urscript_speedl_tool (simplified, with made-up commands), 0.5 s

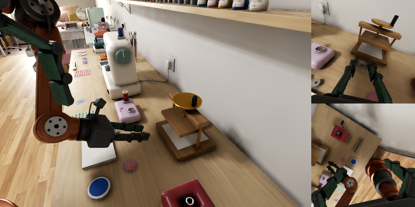R -164 130 130, 0 100 0, -40 0 -92, 138. L -62 404 421, 75 50 44, 51 0 -86, 36. Camera 475, -1 56 83, 100 2 0

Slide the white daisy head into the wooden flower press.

right: speedl(in_tool([0.000, 0.000, 0.000, 0.00, 0.00, 0.00]), a=5)
right: rq_move(0)
left: speedl(in_tool([0.046, -0.008, 0.074, -0.17, 0.00, 0.10]), a=5)
left: rq_move(189)
